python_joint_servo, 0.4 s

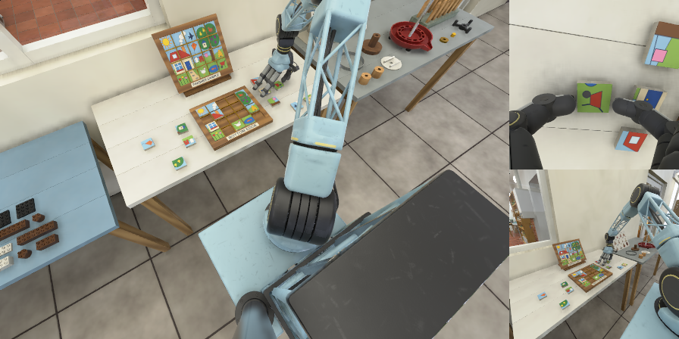R joints 47 52 17 86 -15 47 -119, 680 -427 18, 0 5 -100, -6 100 5, 47, tips 0 -36 158, 30 125 157, 0 34 160, -30 125 157. Torso joints 472. Camera -7 168 803, 38 -25 -89, -55 -83 0
arm.servo_j([0.814, 0.902, 0.301, 1.497, -0.265, 0.819, -2.069])
arm.gripper.move(0.047)
arm.move_thumb(0.000, -0.036, 0.158)
arm.move_index(0.030, 0.125, 0.157)
arm.move_middle(0.000, 0.034, 0.160)
arm.move_ring(-0.030, 0.125, 0.157)
torso.move(0.472)

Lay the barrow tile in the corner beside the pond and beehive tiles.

arm.servo_j([0.813, 0.912, 0.298, 1.497, -0.268, 0.808, -2.068])
arm.gripper.move(0.038)
arm.move_thumb(0.000, -0.032, 0.158)
arm.move_index(0.030, 0.124, 0.157)
arm.move_middle(0.000, 0.030, 0.160)
